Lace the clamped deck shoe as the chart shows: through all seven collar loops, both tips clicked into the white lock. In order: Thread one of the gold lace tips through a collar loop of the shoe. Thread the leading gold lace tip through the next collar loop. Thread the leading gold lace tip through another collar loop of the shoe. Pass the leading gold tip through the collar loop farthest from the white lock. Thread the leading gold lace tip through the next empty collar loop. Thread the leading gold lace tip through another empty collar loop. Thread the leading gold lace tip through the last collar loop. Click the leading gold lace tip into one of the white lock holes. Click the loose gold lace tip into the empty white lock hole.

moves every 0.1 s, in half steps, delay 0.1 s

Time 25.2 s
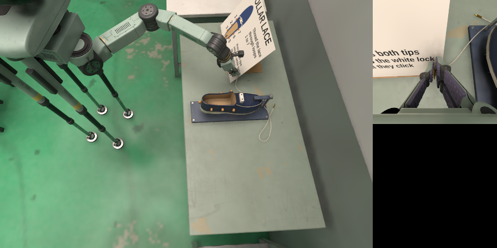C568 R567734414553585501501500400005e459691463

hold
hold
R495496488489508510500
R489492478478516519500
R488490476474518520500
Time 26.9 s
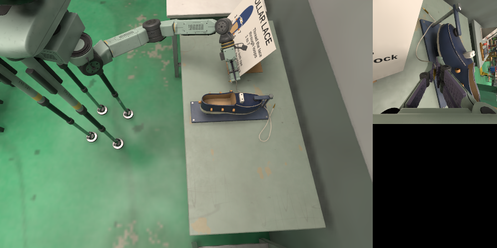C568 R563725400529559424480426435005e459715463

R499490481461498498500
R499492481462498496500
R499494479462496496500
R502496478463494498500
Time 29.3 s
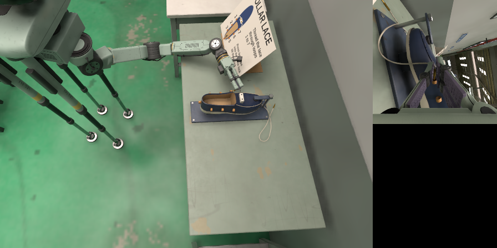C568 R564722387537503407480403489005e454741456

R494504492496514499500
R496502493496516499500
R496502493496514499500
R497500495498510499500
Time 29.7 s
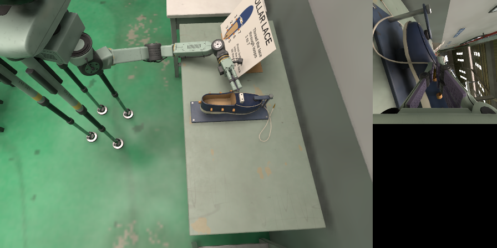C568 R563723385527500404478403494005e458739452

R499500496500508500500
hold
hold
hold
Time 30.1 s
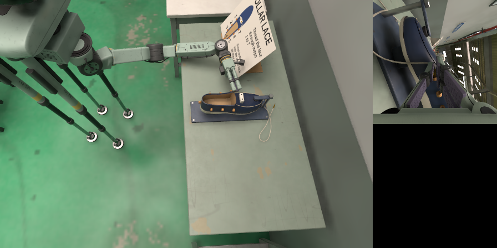C568 R563723385523500403478403495005e460737451

hold
hold
R501500498
hold
hold
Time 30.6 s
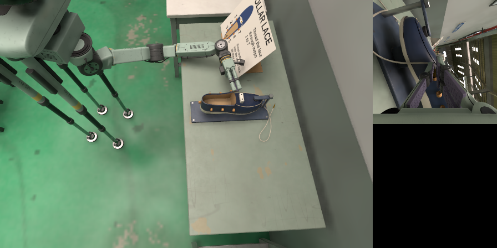C568 R563723384523500403478403495005e460737451

R501496498
R501494496500500500510
R499494496500500500509
R499498496
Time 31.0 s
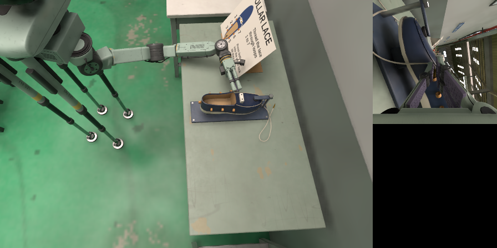C568 R563722384523500403478403495013e460737451

R496502499501500496500
R491504495502500492500
R487504494502500492500
R483504493503502490503
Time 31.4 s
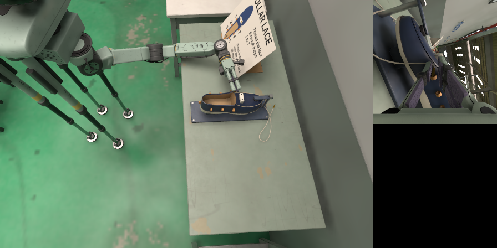C568 R561722384523500403474404494015e458739452

R483504493505502481500
R485502494507502473506
R489502493505502472500
R493504494505502474500
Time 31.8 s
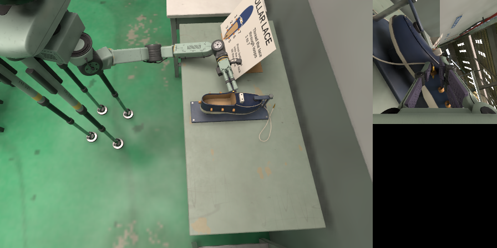C568 R558722383523500403458410490021e456742453

R495504495505502474500
R496504493507500475504
R494504492508500471500
R491504494506502469500
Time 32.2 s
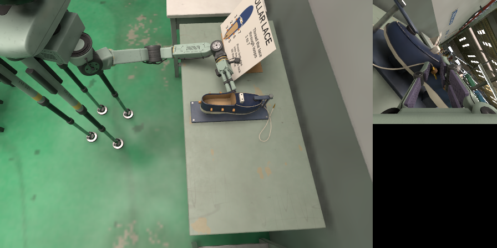C568 R557723383523501403438423485025e455743453

R491504494507502467500
R492504492507502467504
R492504492509502465500
R492506492509502465500
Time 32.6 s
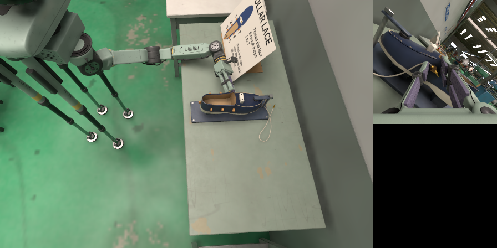C568 R556723383523501403423439482029e454746452

R492504492507502465500
R492504492506502469500
R496502493503502480500
R498504493503502490500
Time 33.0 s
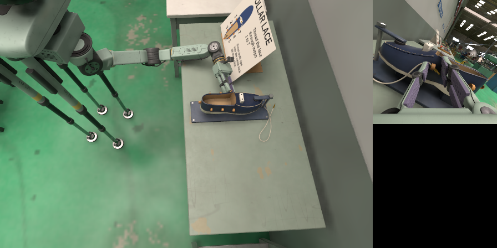C568 R554724383523500403412457479029e453748452

R497512497508502486500
R496520499515502473500
R497524505518502470500
R497524512520502470500
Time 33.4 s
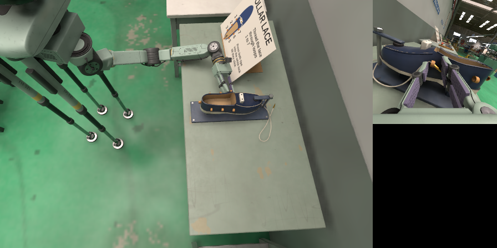C568 R554727383522505403406474477029e453748452

R496520515520504472500
R496514515519504474491
R496510514518506480500
R497506510514510485500
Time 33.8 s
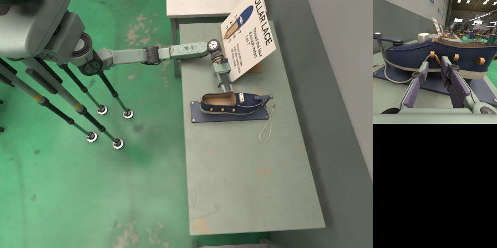C568 R553730386521515403403495478026e453746454

R500504506508508492500
hold
hold
hold
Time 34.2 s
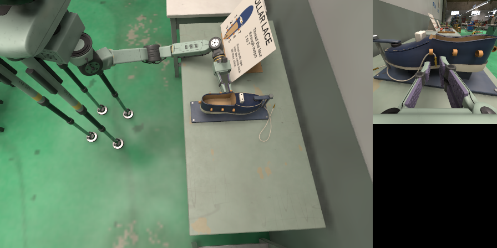C568 R553731387518518403402500481020e454744454

hold
hold
hold
hold
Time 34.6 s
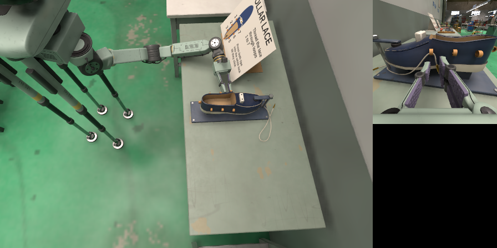C568 R553731387518518403402500481020e454744454

hold
hold
hold
hold
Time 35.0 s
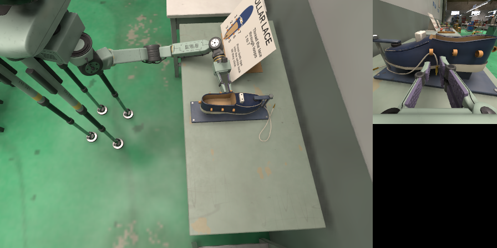C568 R553731387518518403402499481020e454744454

hold
hold
hold
hold
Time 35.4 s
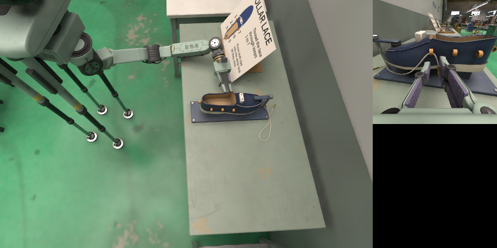C568 R553731387518518403402499481020e454744454

hold
hold
hold
hold
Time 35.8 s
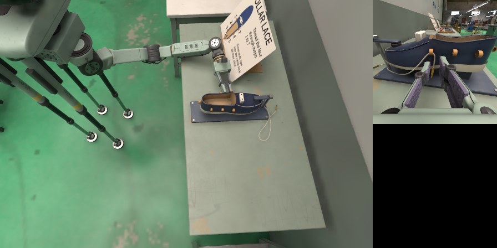C568 R553731387518518403402499481020e454744454

hold
hold
hold
hold
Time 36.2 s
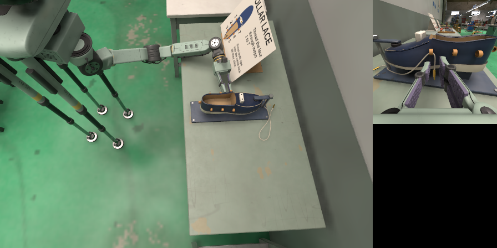C568 R553731387518518403402499481020e454744454

hold
hold
hold
hold
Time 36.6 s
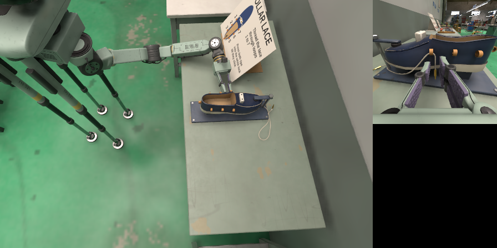C568 R553731387518518403402499481020e454744454

hold
hold
hold
hold
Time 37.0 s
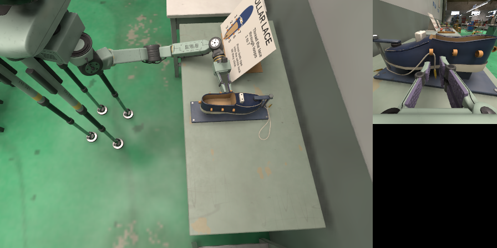C568 R553731387518518403402499481020e454744454

hold
hold
hold
R500498500501500498500e498486516
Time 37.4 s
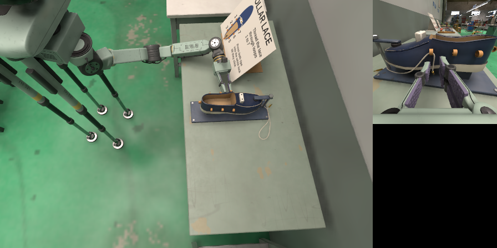C568 R553731387518518403402500481020e454744454

Re497466536
Re495456542
Re495452540
Re498446537
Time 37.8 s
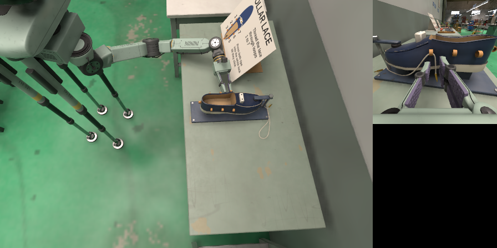C568 R553731387519518403402500481020e454735462

Re499440535
Re501442527
Re501446521
Re502442517
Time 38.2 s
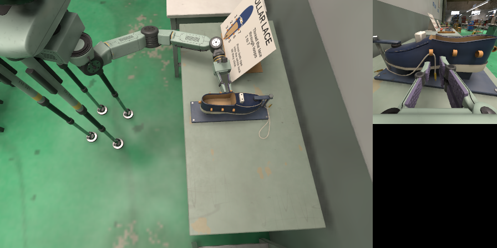C568 R553731387519518403402500481020e453723468

Re503440513
R500498500e506438508
Re505440503
Re504438499
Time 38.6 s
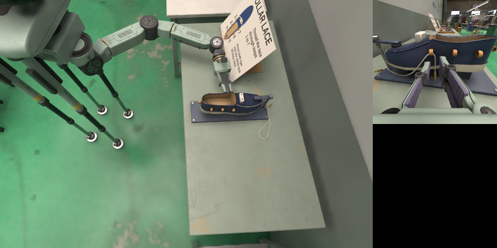C568 R553731387519518403402500481020e454710470

Re510438494
R500500500
Re505458491
hold
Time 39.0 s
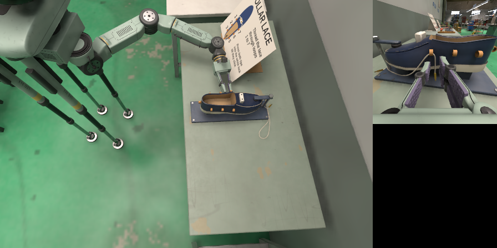C568 R553731387518518403402500481020e456700468

hold
R500500500
hold
R501502498498500499496
R500514494492500498500
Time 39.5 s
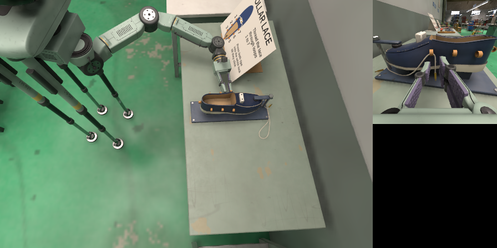C568 R553731387518518403402500481020e456698468

R500528492486500498500
R503536490482500497500
R503534490480500497500
R501522488
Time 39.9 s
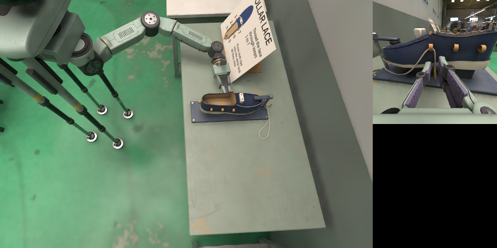C568 R553737385519507402402500481016e457710467

R501506488496500499500
hold
hold
hold
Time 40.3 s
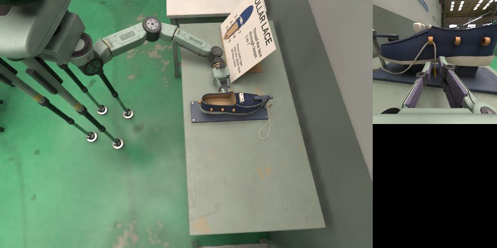C568 R553739384518503402402500482016e457712466

R499496496
hold
hold
R500496494500500500493
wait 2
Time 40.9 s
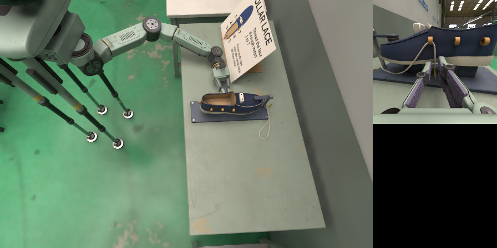C568 R553738384518503402402500482010e457712466

hold
R503500497502500501492
hold
hold
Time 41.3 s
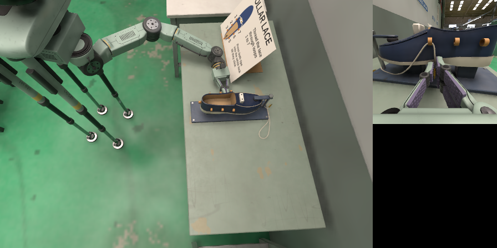C568 R553738384518504402402500482004e457712466

hold
hold
hold
R497498510
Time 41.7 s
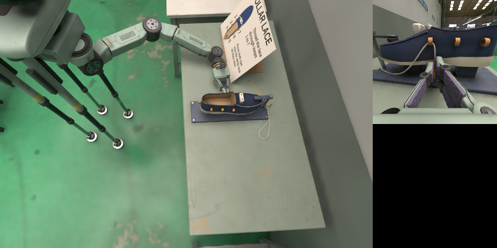C568 R553738384518504402402500482004e457712466

R495498519499498502500
R487496517494496513500
R479496509489496526500e484490523
R476498506487494534500
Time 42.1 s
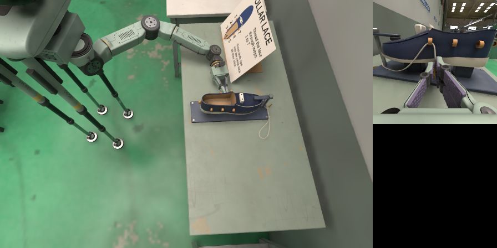C568 R550738387520502402403490480004e454711470

R476498506487494534500
R476496504487494532500
R476496504489494534500
R476496504489494534500
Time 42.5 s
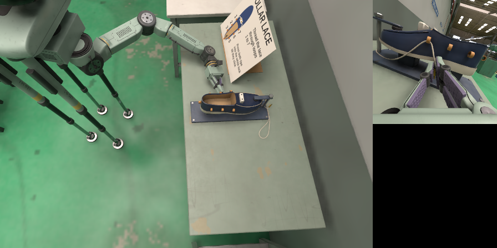C568 R545737388525498403410463477004e449709476

R476496506487494532500
R476496506487494534500
R480494505487494534500
R491488502487492532500e484480514
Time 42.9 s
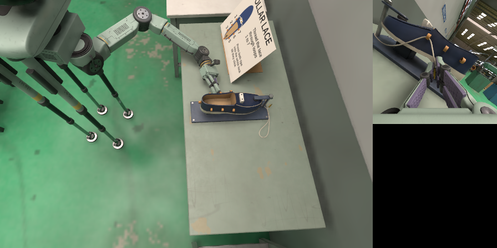C568 R540736389532496405425437478004e443708481

R502482501487494532500
R507480498489494532500
R509480498489494534500
R508478500487492534500
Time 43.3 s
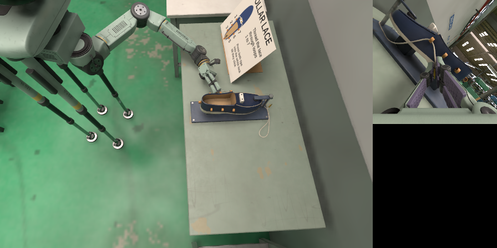C568 R541732389537496407442421481004e442703482

R508480500487492532500
R509478498487492532500
R511476499487494534500
R532470502487492534500e514458485
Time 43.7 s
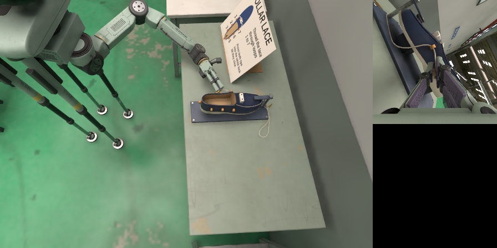C568 R543727388543497410464407487004e441698483

R553464504488494530500e526458474
R541474503493496519500
hold
hold
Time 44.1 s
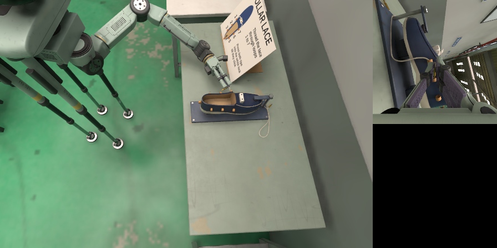C568 R551722389546498411479403491004e445692479

hold
hold
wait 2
R502502492
R506504485501502502500
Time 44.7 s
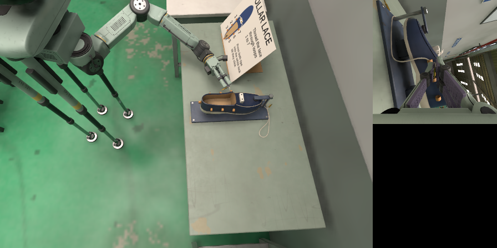C568 R551722389546498411479403491004e445692479

R506502485
R503500490
R497500495
R497502497
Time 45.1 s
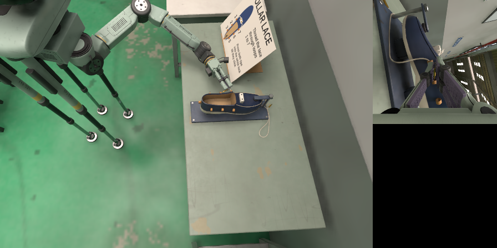C568 R551723386545499411480402491004e447692478

R497502497498504499500
R494504492498512499500
R497504489498522499500
R499502487500532500500
